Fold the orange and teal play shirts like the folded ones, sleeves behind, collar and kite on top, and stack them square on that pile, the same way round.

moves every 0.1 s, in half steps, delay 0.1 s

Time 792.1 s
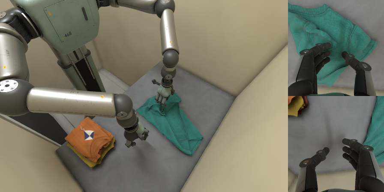C555 R489669303512599496569495573035t500473645i523525647m500525646r477525647e411573304 L528680367501600494569504572029t500524645i523477647m500477646r477477647e525577439

L496500498
R498498501500500500500
hold
hold
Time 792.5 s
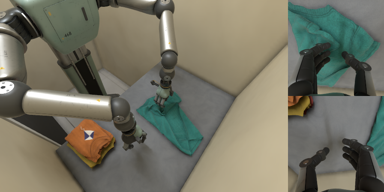C555 R487669301511599497569495572035t500473645i523525647m500525646r477525647e409573303 L527681366501600494569504572029t500524645i523477647m500477646r477477647e524577438

hold
R500498503
R501500504
hold
R497498503
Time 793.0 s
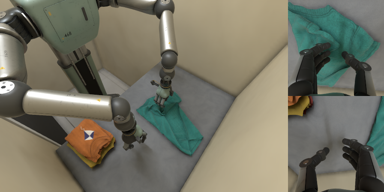C555 R487670301511599497569495572035t500473645i523525647m500525646r477525647e409573303 L527681366501600494569504572029t500524645i523477647m500477646r477477647e524577438

hold
hold
L498506504502498499500
L497514505
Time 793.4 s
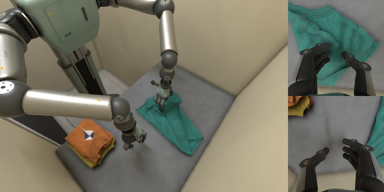C555 R487669301511599496569495572035t500473645i523525647m500525646r477525647e409573303 L527681366501600494569504572029t500524645i523477647m500477646r477477647e524577438

L495520507503500497500
L495522507
L495524507502500499500
L497524505503500500500
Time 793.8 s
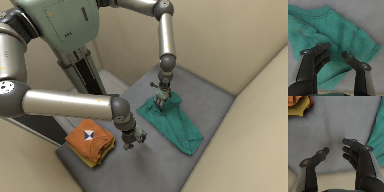C555 R487669301511599496569495572035t500473645i523525647m500525646r477525647e409573303 L526686367502600496569502572029t500524645i523477647m500477646r477477647e523579437

L497520505503500497500
L494516505
L495510504502500499500
hold
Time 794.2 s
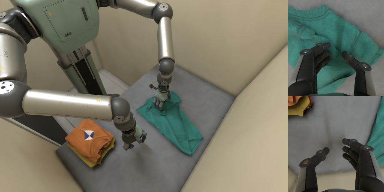C555 R487669301511599496569495572035t500473645i523525647m500525646r477525647e409573303 L526690368503600498569500572029t500524645i523477647m500477646r477477647e522582435

L500498503
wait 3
Li500500499
L500500503
hold
hold
Li500500501
hold
Lt500496500i500502500m500503500r500505499
Lt500495500i500505500m500504500r500506500
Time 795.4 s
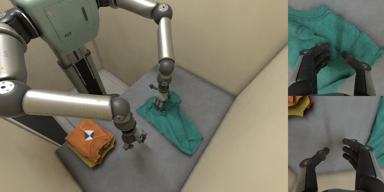C555 R487669301511599496569495572035t500473645i523525647m500525646r477525647e409573303 L526690368503600498569499572030t500524645i523477647m500477646r477477647e522583435

L500498503498500501500t500495500i500505500m500504500
Lt500495500i500505500m500505500r500505500
Lt500495500i500505500m500505500r500506500
Lt500495500i500505500m500505500r500506500
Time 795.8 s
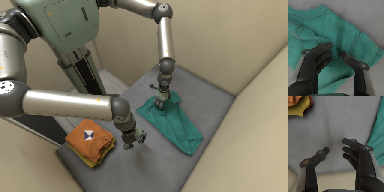C555 R487669301511599496569495572035t500473645i523525647m500525646r477525647e409573303 L526690368502600497569500573021t500520645i523482647m500481646r477483647e522583436

Lt500495500i500505500m500505500r500506500
L500500503t500495500i500505500m500505500r500506500
Lt500495500i500505500m500505500r500506500
Lt500495500i500505500m500505500r500506500
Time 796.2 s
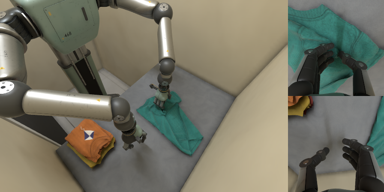C555 R487669301511599496569495572035t500473645i523525647m500525646r477525647e409573303 L526690368502600497569500572011t500514645i523487647m500486647r477490647e522583436

Lt500495500i500506500m500506500r500506500
L498498501t500495500i500506500m500506500r500506500
Lt500495500i500506500m500506500r500505500
Lt500494499i500506499m500507499r500504499
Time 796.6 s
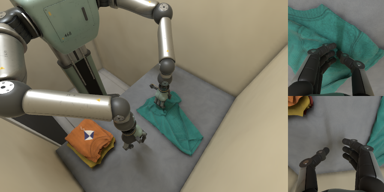C555 R487669301511599496569495572035t500473645i523525647m500525646r477525647e409573303 L526690368502600497569500572002t500510645i523493647m500490647r477496647e522583436

Lt500494499i500505499m500508498
Lt500497499i500501500m500504498
Lt500492496i500502499m500508497r500504498
Lt500486493i500505497m500511495r500506497
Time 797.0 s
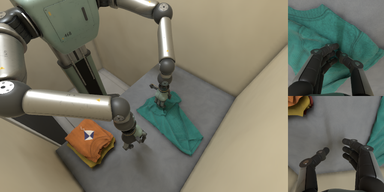C555 R487669301511599496569495572035t500473645i523525647m500525646r477525647e409573303 L526690368502600497569500572000t500508646i523498646m500491648r477500647e522582436

Lt500483491i500507497m500513495r500507497
hold
hold
hold
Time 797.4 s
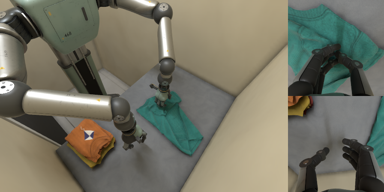C555 R487669301511599496569495572035t500473645i523525647m500525646r477525647e409573303 L526690368502600497569500572000t500505644i523504644m500489649r477506644e522582436

hold
L496494498t500489494
L493488495497500500500
L492482493e500488500
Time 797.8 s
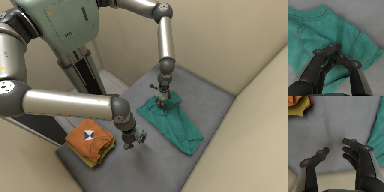C555 R487669301511599496569495572035t500473645i523525647m500525646r477525647e409573303 L526689368502600497569500572000t500499642i523505643m500489649r477507643e522582436

L492478493497500500500e499484493
L491476492497502500500
L491476492496500498500
L491476492496500498500
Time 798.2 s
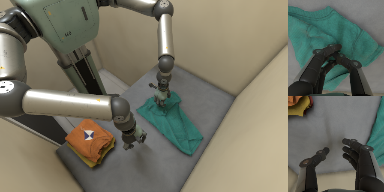C555 R487669301511599496569495572035t500473645i523525647m500525646r477525647e409573303 L524685366503600495569502572000t500499642i523505643m500489649r477507643e523579436

L489478493496500498500
L491480495t500506503i500491503m500507497r500489503
L493484495497500500500
L496490498t500504502i500493502r500491502
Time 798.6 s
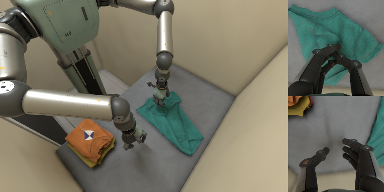C555 R487669301511599496569495572035t500473645i523525647m500525646r477525647e409573303 L523681364504600492569503572000t500501643i523502645m500489649r477503645e524577437

Lt500497499i500499500m500509496r500499500
Lt500498500m500508497r500501500
L498498501t500500501i500500501m500507497r500500501
Lt500502501i500499501m500506498r500499501
Lt500502501m500505498
Lt500503501i500499500r500499500
Lt500502500
hold
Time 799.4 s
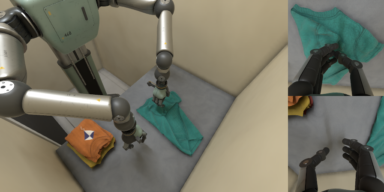C555 R487669301511599496569495572035t500473645i523525647m500525646r477525647e409573303 L522680364504600492569503572000t500504644i523497646m500490649r477497646e524577437

Lt500500499m500505498
Lt500499500i500501500
Lt500498500m500505498r500501500
Lt500502500i500497500m500502498r500497500
L500500503501500502500t500515501i500485501m500490499r500485501
L500504503504500502500t500524501i500476501m500480499r500476501
L500504503t500528501i500474500m500476499r500474500
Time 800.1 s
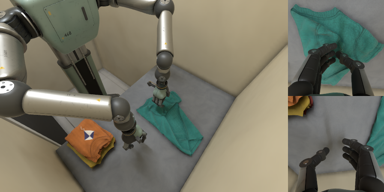C555 R487669301511599496569495572035t500473645i523525647m500525646r477525647e409573303 L523680364503600492569503572006t500511644i523490647m500488647r477490647e524577437

L498504501503500500500i500481499r500481499
L498504501503500500500t500512499m500491499
L498502501503500500500t500505500r500495500
Li500498500
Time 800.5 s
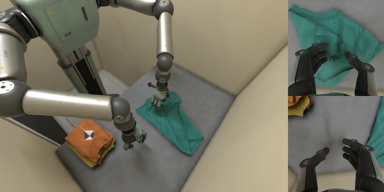C555 R487669301511599496569495572035t500473645i523525647m500525646r477525647e409573303 L523682364503600495569502572049t500534645i523468646m500467647r477468646e523577435

L500498503
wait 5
L498498501
hold
hold
L500508503
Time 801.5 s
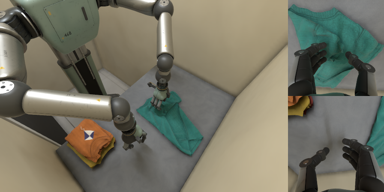C555 R487669301511599496569495572035t500473645i523525647m500525646r477525647e409573303 L523682364503600495569502572050t500535645i523467646m500467646r477467647e522578435

L501520504501500502500
L502528506
L503528507
L503526507
